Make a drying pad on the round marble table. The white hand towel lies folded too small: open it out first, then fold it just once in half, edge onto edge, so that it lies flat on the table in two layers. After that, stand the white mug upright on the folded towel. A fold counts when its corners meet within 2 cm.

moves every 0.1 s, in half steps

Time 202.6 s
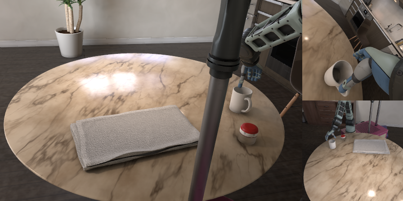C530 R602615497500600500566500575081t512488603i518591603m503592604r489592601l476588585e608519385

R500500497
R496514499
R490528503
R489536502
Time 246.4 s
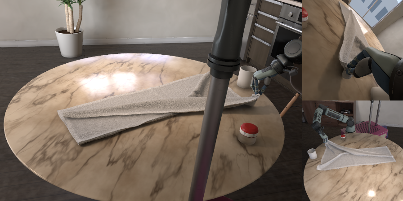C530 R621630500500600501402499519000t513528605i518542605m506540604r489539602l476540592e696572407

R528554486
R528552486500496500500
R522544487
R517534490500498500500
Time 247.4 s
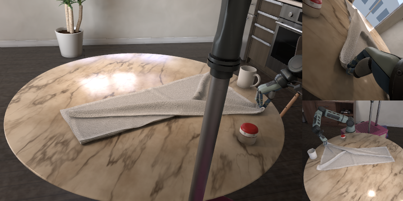C530 R627642497499600500401499516000t513528605i518542605m506540604r489539602l476540592e703581405

R497500500
hold
R498500499
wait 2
Rt504536481m498494497
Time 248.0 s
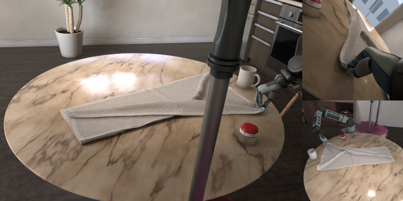C530 R627643497499600500401499516000t513528605i518542605m506540604r489538602l476540592e703581405

Rt503527488i498490495m498499498r500505501l499505501
Rt501506497i500506500m498510501r499512501l498513501
Rt500490500i501515501m499519502r500520500l500521500
Rt502486500i502517499m499516501r500514500
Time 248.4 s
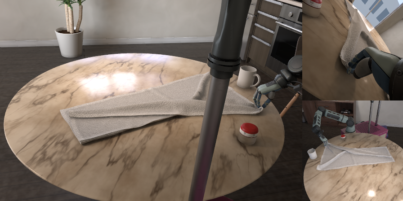C530 R627643497499600500401499516013t512527604i517552606m504552605r489553603l475556593e703581405

Rt501485501i501515499m499515501r501507499l502509499
Rt500494500i500507499m499506500r501506500l501504499
Ri500501500
R498494499t500501500r500504500
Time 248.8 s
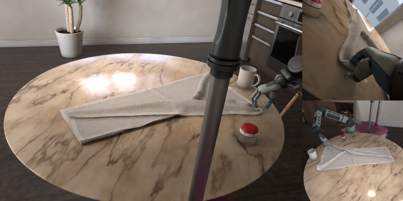C530 R627643497499600500401499516032t513517604i518561605m503561605r490560602l476562592e703581405

R504474498t500501500
R507454498
R502440497
R494436495
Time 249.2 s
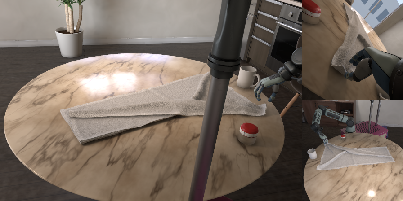C530 R628632497499600500401499516030t513518604i518560605m503561605r489561602l476563592e702577403

R464448491500510500500
R431462486500522500500
R407474484501526498500
R399482483500526500500e447434501
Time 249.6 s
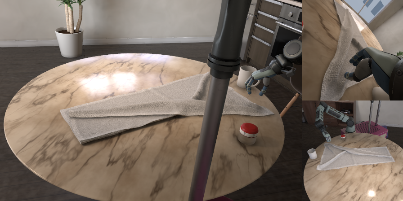C530 R612625494500600501405500531030t513518604i518560605m503561605r489561602l476563592e695565401

R394484482500526500500e439434502
R396486483500526500500
R396486483500526500500
R397484484500526500500
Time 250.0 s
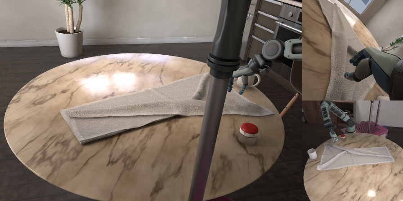C530 R592623491500600500412500548030t513518604i518560605m503561605r489561602l476563592e678549401

R396484483500526500500
R394486482500526500500
R394484482502526501500
R396484483500526500500
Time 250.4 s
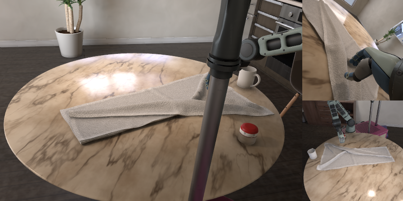C530 R569620487499600500423499564030t513518604i518560605m503561605r489561602l476563592e653533399

R396488483501526498500
R394490482501526498500
R400492484500526500500e392474485
R406496486500524500500e414488496
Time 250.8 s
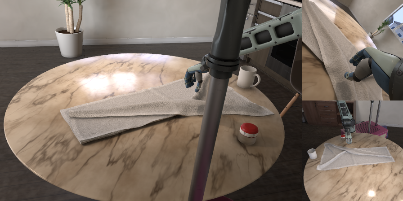C530 R544618483500600500439500579030t513518604i518560605m503561605r489561602l476563592e626524395

R407500484502522501500e414494496
R407502484502520501500
R406506486500520500500
R400512484500522500500
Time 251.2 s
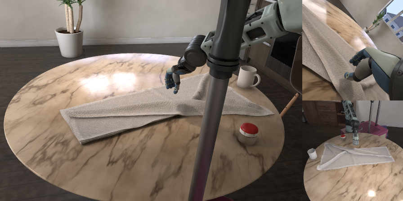C530 R523619480499600500452499588030t513518604i518560605m503561605r489561602l476563592e608523395

R396514483501522498500
R396514483501522498500
R396514483500522500500
R394514482500524500500e422532525
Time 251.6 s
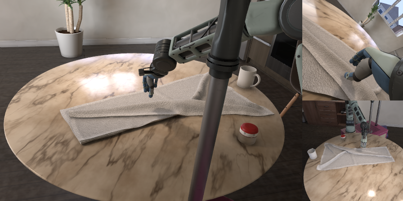C530 R503622477500600500466500594030t513518604i518560605m503561605r489561602l476563592e589528397

R394514482500524500500
R397514484502522501500
R396514483502522501500
R396514483500522500500
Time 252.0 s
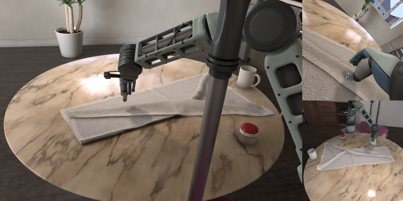C530 R477626474500600500486500599030t513518604i518560605m503561605r489561602l476563592e571537402

R396512486501522498500
R397512484503522500500
R396514483502522501500
R396514483500524500500
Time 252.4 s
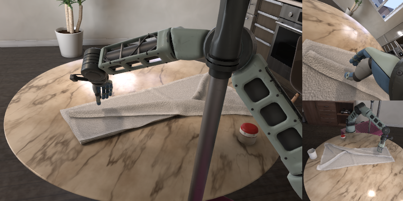C530 R454629470500600501503499600030t513518604i518560605m503561605r489561602l476563592e550551404

R402514485500522500500
R411512487502520501500
R425508487502516501500
R443506490502512501500
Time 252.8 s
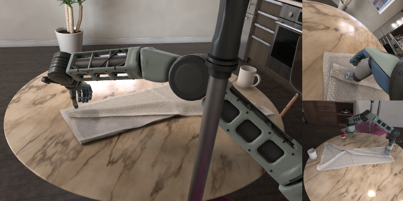C530 R435632468500600501517499599030t513518604i518560605m503561605r489561602l476563592e531570402

R464502496500508500500
R485500497
hold
hold
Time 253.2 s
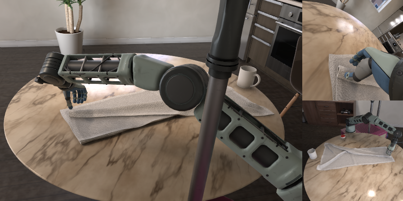C530 R432633467500600500520500598030t513518604i518560605m503561605r489561602l476563592e526577401

hold
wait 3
R504496498
hold
hold
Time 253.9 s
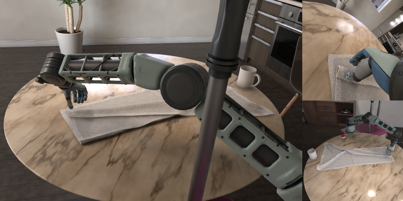C530 R432632467500600500519500598030t513518604i518560605m503561605r489561602l476563592e526576401

hold
R502514504499498502500t500497500i500503500m500503500r500503500l501503500
R504532508496496502500
R503536510494496501500
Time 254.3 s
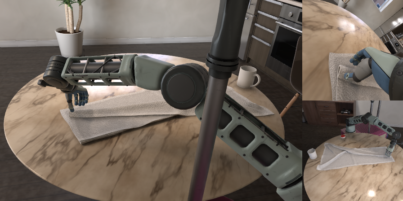C530 R433637469500600498518502598035t513516604i518563605m503564605r489564602l477565592e527577403

R502530507496496499500l500501500
R502524504
R502516501e505506511
R503514500
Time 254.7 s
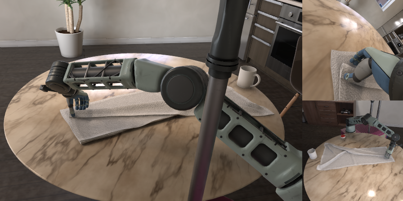C530 R433642470500600497516503599036t513515604i518563605m503564605r489564602l477566592e527579405

R503512500
R500506497
hold
hold
R501502498t500504500i500496500m500496500r500496500l500496500
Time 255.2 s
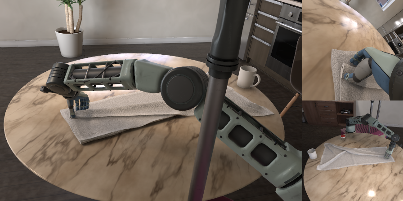C530 R433644470500600497516503599036t512515604i518563605m503564605r489564602l477566592e527580406

Rt500505500m500495500r500495500l500495500
Ri500496500r500495500l500495500
Rt500505500i500496500m500495500r500495500l500495500
Ri500496500m500495500r500495500l500495500
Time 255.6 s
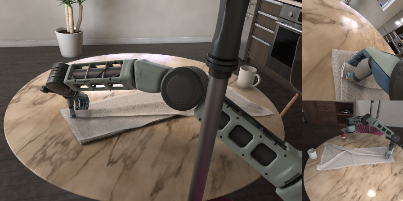C530 R433644470500600497516503599027t512518605i518558605m503558605r489558602l477559592e527580406

Rt500505500i500496500m500495500r500495500l500495500
Rt500505500i500496500m500495500r500495500l500495500
Rt500506500i500496500m500495500r500495500l500495500
Rt501506500i500496500m500495500r500495500l500495500
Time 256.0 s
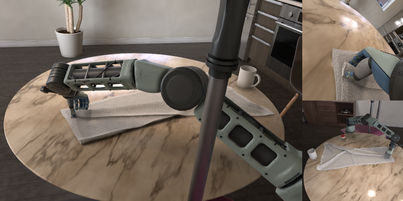C530 R433644470500600497516503599020t512521605i518554605m503552605r489552602l477553592e527580406

Rt501507500i500496500m500495500r500494500l500495500
Rt501507499i500496500m500495500r500494500l500495500
Rt501508499i500495500m500495500r500494500l500495500
Rt501508499i500495500m500495500r500494500l500495500
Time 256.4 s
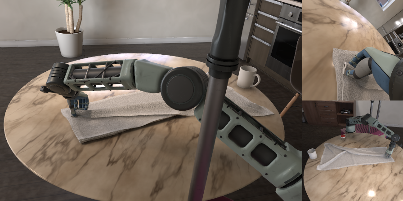C530 R433644470500600497516503599008t512526605i518548605m503546605r489545603l476547592e527580406

Ri500495500m500495500r500494500l500494500
R501502498500500500500t501501500i500494500m500494500r500494499l501494500
Ri500494499m500494499
Ri500493498
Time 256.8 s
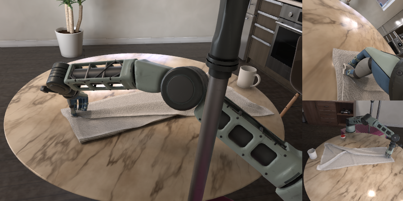C530 R433644470500600496516504599004t512525605i518543606m502541606r489538602l477540592e527580406

Rt501511497i499495498m501497498
Rt503524491i498489495m502494496
Rt505535483i498483491m502490494
R502500497t506537480i499481490
R506486495t506536481m501489494
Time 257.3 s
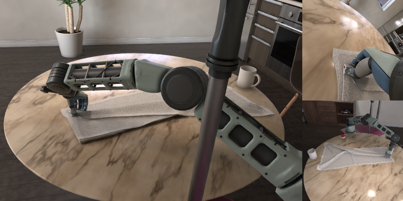C530 R433644470500600496516504599002t511528604i517542605m503541606r489538602l477540592e527579406

R510470493t506536481
R514456491i498481490
R515452489t506536481m503488493
R512458491i498480490
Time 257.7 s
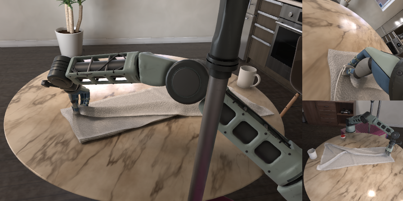C530 R436636468500600497516503599001t512528604i518542605m502542606r489538602l477540592e530573405

R509466494t506537481
R506480495
Rm502487493
Rt506537480
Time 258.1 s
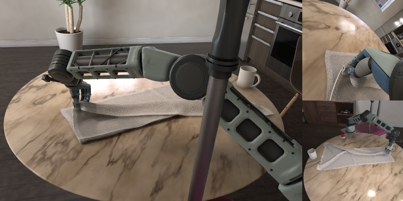C530 R437632467500600497516503599001t512529605i518543606m503542607r489538602l477540592e532570404

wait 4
R500498497
hold
hold
hold
R506480485502496501500
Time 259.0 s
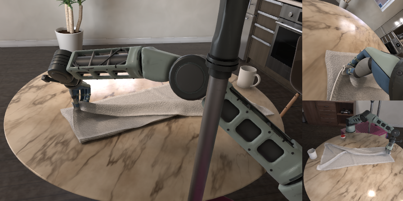C530 R437632467500600497516503599001t512529605i518543606m504542607r489538602l477540592e531571404

R512460469503492500500
R517438453503490500500
R521432441503488500500
R526428430504488501500
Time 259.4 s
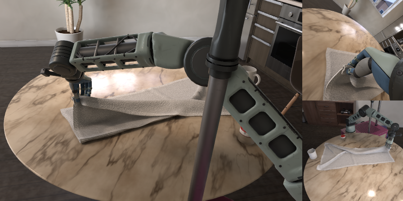C530 R441619456500600499508501600001t512529605i518543606m504542607r489538602l477540592e538558398

R530434422503488500500
R531444414500488500500
R533454408500488500500
R533466408500490500500e547446463
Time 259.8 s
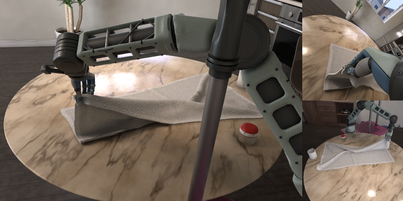C530 R447609440500600500500500600001t512529605i518543606m504542607r489538602l477540592e549542388

R533478405498490499500
R532498402498490499500
R526518400500490500500
R524534406500492500500
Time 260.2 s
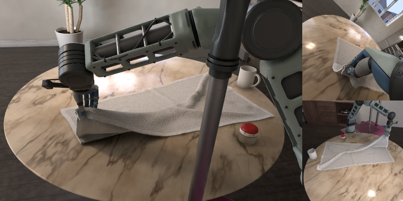C530 R454610416500600500491500600001t513529605i518543606m504542607r489538602l477540592e558533380

R521544411500492500500
R516548425500494500500
R512550439498494499500
R511550451498494499500
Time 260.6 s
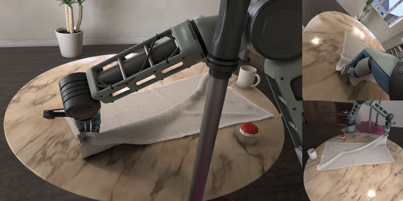C530 R458619402500600500487500599001t513529605i518543606m504542607r489538602l477540592e559530374

R508552459500496500500
R506554465500496500500
R504554471
R503556472500496500500i497479489
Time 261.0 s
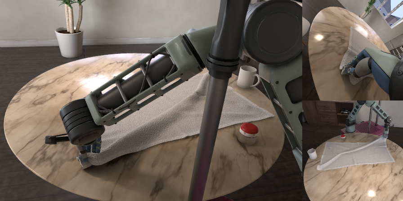C530 R459633394500600500483500599001t513529605i518543606m504542607r489538602l477540592e556532373

R505554474
R504546478500498500500
R503536482i497479489m501486492
R503518490500498500500
